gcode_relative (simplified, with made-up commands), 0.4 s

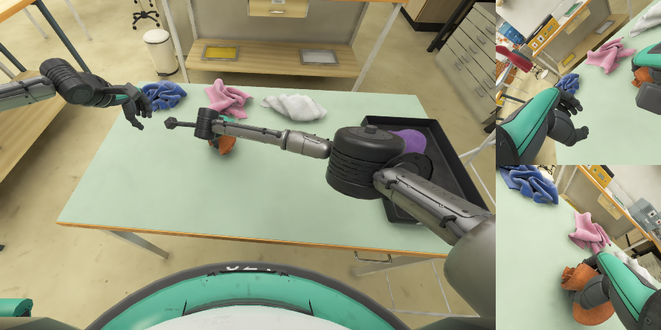R 544 100 823, 2 -1 -100, 99 -10 2, 22, tips 16 27 124, 21 64 125, 4 65 125, -13 60 122, -28 61 110. L 524 300 942, 0 0 -100, -99 12 0, 32, tips 15 -23 124, 21 -70 125, 4 -70 125, -12 -71 122, -27 -72 109. Base. Head 0 54. Camera 93 0 1370, 54 0 -84, 0 -100 0

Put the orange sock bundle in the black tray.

T1 G91 G1 X-0.7 Y-6.8 Z42.9 A0.0 B0.0 C0.0 S20.1
T2 G91 G1 X0.0 Y0.0 Z0.0 A0.0 B0.0 C0.0 S31.8
